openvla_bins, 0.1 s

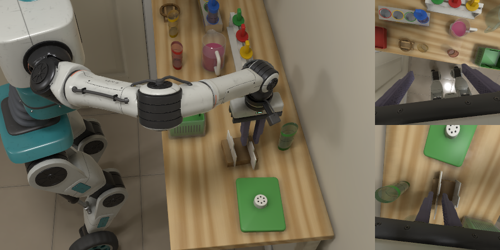R 175 40 1282, 0 60 80, -98 15 -12, 24. L -74 -429 1349, 0 59 80, 40 74 -54, 128. Base. Camera 1118, 0 -60 -80

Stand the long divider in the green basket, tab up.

128 129 130 128 129 127 0 128 128 128 128 128 128 255 128 128 128
